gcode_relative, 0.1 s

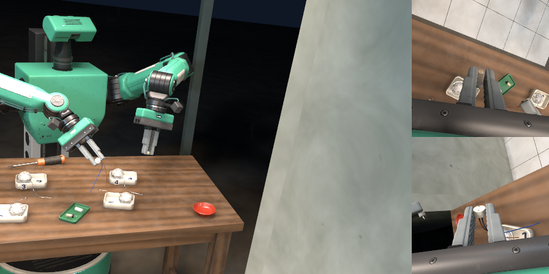R 669 -108 204, 72 37 -59, -22 -68 -70, 17. L 745 18 251, 26 -27 -93, -10 -96 25, 11. Base. Camera 1777 -628 787, -72 60 -36, 59 79 15

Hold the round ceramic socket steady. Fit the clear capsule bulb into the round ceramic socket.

T1 G91 G1 X-0.8 Y-17.3 Z3.5 A-0.5 B-4.3 C4.4 S8.9
T2 G91 G1 X-8.9 Y-22.6 Z2.5 A-3.2 B-4.1 C-4.0 S6.7
